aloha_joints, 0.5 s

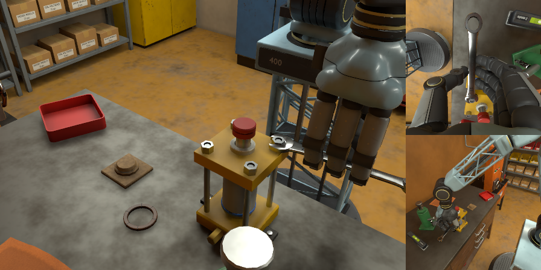R joints 0 17 31 114 -13 49 34, 575 251 1070, 6 1 -100, 99 8 6, 12, tips 0 -22 176, 30 13 178, 0 13 178, -30 14 177. Torso joints 491. Base. Camera 1010 342 1398, -65 -49 -58, -61 79 0
[0.004, 0.297, 0.545, 1.989, -0.232, 0.849, 0.589, 0.08, 0.000, -0.022, 0.176, 0.030, 0.013, 0.178, 0.000, 0.013, 0.178, -0.030, 0.014, 0.177, 0.491, 0.000, 0.000, 0.000]

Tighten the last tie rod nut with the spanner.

[-0.027, 0.320, 0.504, 1.950, -0.245, 0.862, 0.716, 0.00, 0.000, 0.003, 0.166, 0.030, 0.002, 0.173, 0.000, 0.004, 0.174, -0.030, 0.004, 0.172, 0.491, 0.000, 0.000, 0.000]
